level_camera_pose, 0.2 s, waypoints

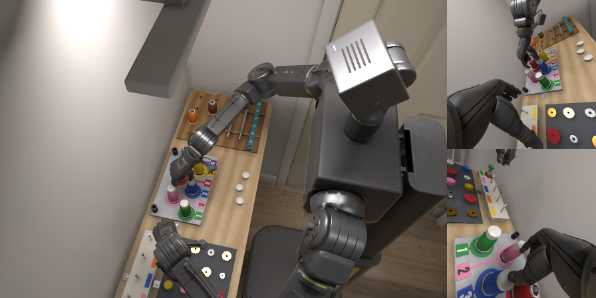R -138 1086 588, 2 100 1, -91 2 -41, 25, tips 12 13 105, 12 65 106, 6 36 62, -9 34 55, -18 33 50. L -143 1005 354, 0 100 0, 39 0 -92, 81, tips 13 10 103, 18 -89 104, 3 -89 105, -11 -90 102, -24 -88 86. Base. Camera 1201, 0 83 56, 100 0 0
R465771397502600501409502459025t500500500i500500500m500500500r500500500l500500500 L464751338500600500539500408081t500500500i500500500m500500500r500500500l500500500 B500500500

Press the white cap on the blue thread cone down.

R469768397500600500409500459022t502503501m500500499l499500499
